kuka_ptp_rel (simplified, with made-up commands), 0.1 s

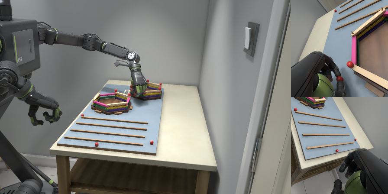R joints 74 99 -83 126 98 -45 -19, 352 -342 140, 1 0 -100, 76 65 1, 8, tips 18 30 107, 18 64 108, 7 43 74, -10 40 66, -21 39 60. L joints 73 48 -84 68 111 -53 -51, 574 262 54, 0 0 -100, -50 86 0, 2, tips 18 -34 106, 19 -57 108, 6 -44 66, -10 -42 59, -22 -41 53. Torso joints 431. Base. Camera 760 -1135 557, -9 94 -34, 99 11 5

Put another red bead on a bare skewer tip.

R: GRIP(8.5)
L: PTP_REL {A1 0.73, A2 0.55, A3 0.23, A4 0.95, A5 -0.29, A6 -0.71, A7 0.91}
L: GRIP(0.0)
L: SET_thumb({thumb_x 0.1, thumb_y 1.8, thumb_z 1.5})
L: SET_little({little_x 0.8, little_y 1.0, little_z 0.7})
